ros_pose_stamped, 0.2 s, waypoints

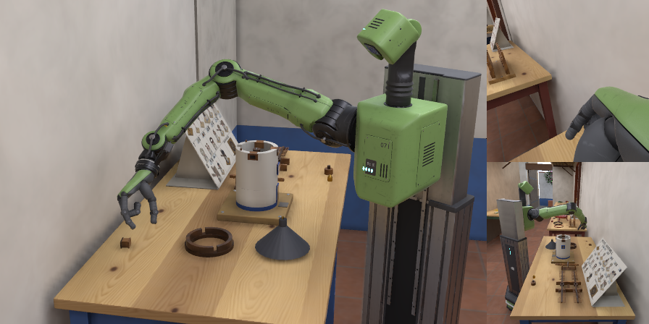R 541 -415 954, 15 59 -79, 97 -26 0, 25, tips 15 19 124, 15 75 125, 7 43 74, -10 40 66. Base. Camera 1439 794 1643, -68 -65 -34, -69 72 0
pose: {position: {x: 0.5408, y: -0.4148, z: 0.9539}, orientation: {x: -0.750, y: -0.576, z: -0.256, w: 0.199}}
gripper: {position: 0.0248}
thumb: {thumb_x: 0.0152, thumb_y: 0.0191, thumb_z: 0.1239}
index: {index_x: 0.0152, index_y: 0.0746, index_z: 0.1249}
middle: {middle_x: 0.0066, middle_y: 0.0432, middle_z: 0.0736}
ring: {ring_x: -0.0098, ring_y: 0.0399, ring_z: 0.0658}
base: {forward: 0.0000, left: 0.0000, turn_left: 0.000}

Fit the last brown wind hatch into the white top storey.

pose: {position: {x: 0.5269, y: -0.4660, z: 0.9244}, orientation: {x: -0.777, y: -0.535, z: -0.261, w: 0.206}}
thumb: {thumb_x: 0.0154, thumb_y: 0.0197, thumb_z: 0.1239}
middle: {middle_x: 0.0066, middle_y: 0.0433, middle_z: 0.0732}
ring: {ring_x: -0.0098, ring_y: 0.0400, ring_z: 0.0655}
base: {forward: 0.0003, left: 0.0000, turn_left: 0.000}
